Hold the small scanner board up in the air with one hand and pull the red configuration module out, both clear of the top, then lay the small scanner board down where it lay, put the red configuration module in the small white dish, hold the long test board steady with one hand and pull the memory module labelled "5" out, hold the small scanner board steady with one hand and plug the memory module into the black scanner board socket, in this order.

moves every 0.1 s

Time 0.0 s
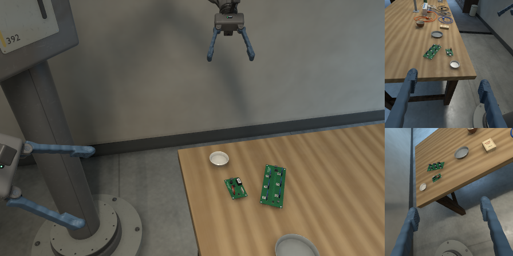C539 R451610344572564527505535406124e323586321 L532611480500551414400502501124e463565582

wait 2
L500503498500500501500
L499507495501499503500
L498513490502499505500
L497519484503498508500e508516490
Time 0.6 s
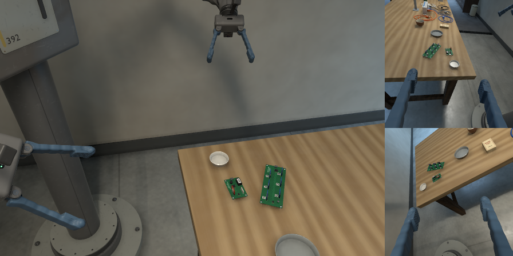C539 R451610344572564527505535406124e323586321 L532612480500551414400501501124e463567581

L496524477504498510500e512520486
L495527469505498511500e516522481
L493529461507498512500e520524476
L492530454508498512500e524524470
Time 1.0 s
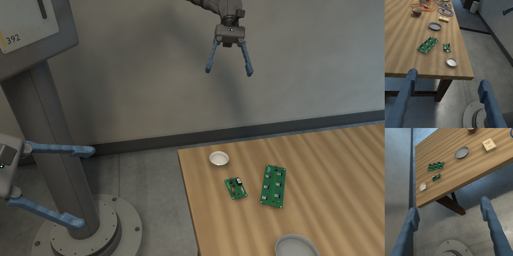C539 R451610344572564527505535406124e323586321 L530621471495555417401489498124e468574575

L492529447510498511500e528522464
L493526441512498510500e532518458
L493522436514498508500e535512452
L495517434515498505500e536505448
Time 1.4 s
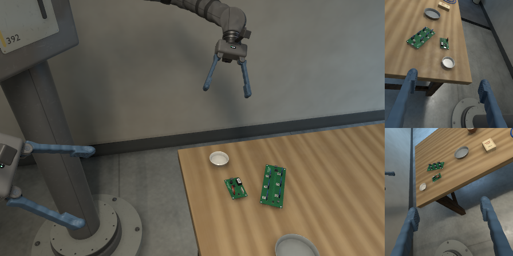C539 R451610344572564527505535406124e323586321 L528629456490562422403478495124e477580563

L497511434516497502500e536498445
L499505437516496498500e535490444
L502499440516495495500e532483445
L505494446515495492500e529478447
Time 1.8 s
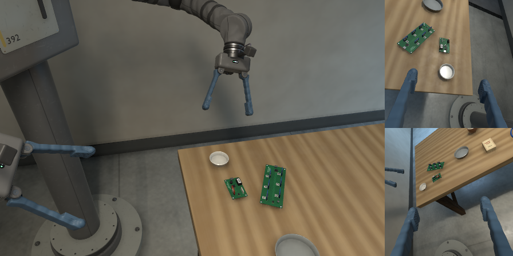C539 R451610344572564527505535406124e323586321 L527633435490574434403476488124e488579545

L508490452514494490500e525475450
L510487459512494489500e521473455
L511486465510494489500e516473460
L511486472508495490500e512475467
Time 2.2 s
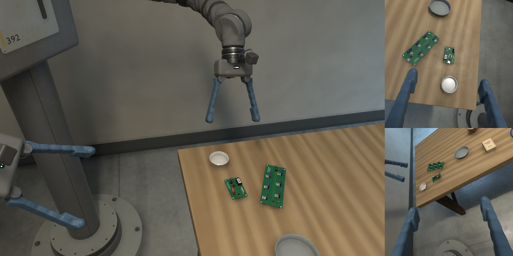C539 R451610344572564527505535406124e323586321 L530629419503584446403490479124e495571531

L510487479506496491500e509479474
L507490486504497493500
L504493492
hold
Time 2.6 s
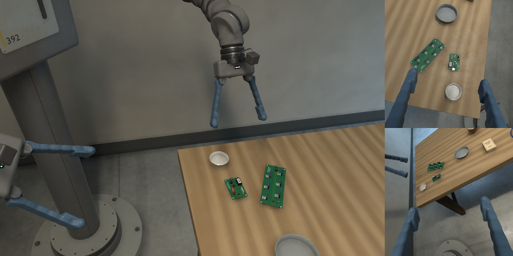C539 R451610344572564527505535406124e323586321 L532626413512586451403499475124e498565524

hold
hold
hold
R508505505499499500462
R517510510498499500500
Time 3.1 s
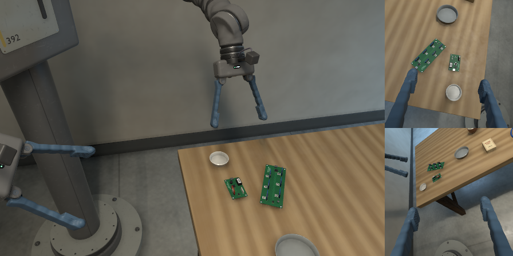C539 R452610344572564527505535406124e323586321 L532626413513586451403500475124e498565523

R531518519496498500500
R542525525494497501500
R550530530493496501500
R554531532492496501500
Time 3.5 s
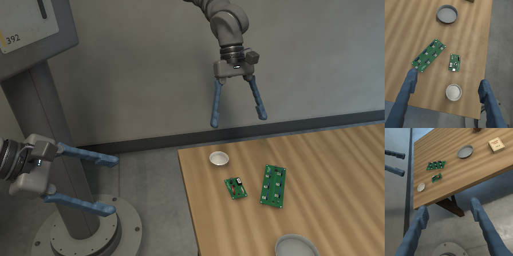C539 R463617351571565526508530405086e337595323 L532626413513587451403500475124e498565523

R555532534492496500500
R556532534492496500500
R556533534492496500500
R556533534492496501500
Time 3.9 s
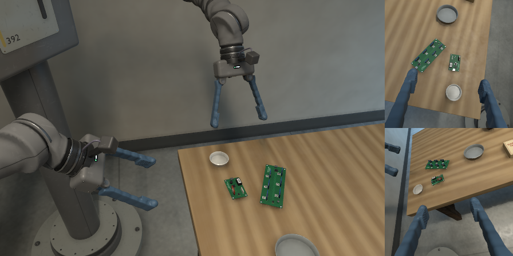C539 R481627361569568524512522403086e357604327 L532626413513587452403500475124e498565523

R556533534492496501500
R556532533492496501500
R555533533492496500500
R555533533492495500500
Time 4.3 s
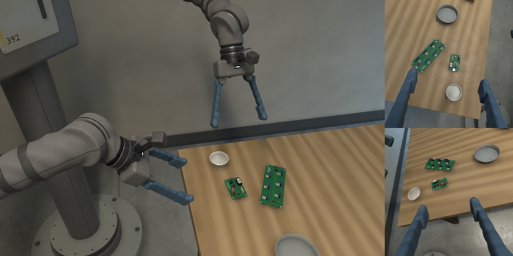C539 R499637372567571522517514402086e376608335 L532626413513587451403500475124e498565523

R555533533492496500500
R555532533492496500500
R555533533492496500500
R553532532493496500500
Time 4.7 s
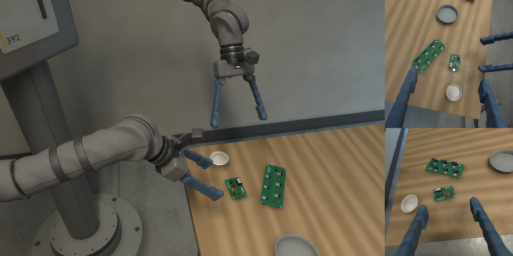C539 R516648382566573520522506403086e393610347 L532626413513587451403500475124e498565523

R545528527494497501500
R535521521495498500500
R521513513
R511507506
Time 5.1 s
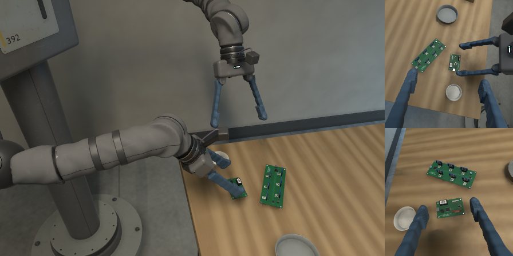C539 R528655389565574518525501403086e405608358 L532626413513587451403500475124e498565523

R504503501499500500500
hold
hold
hold
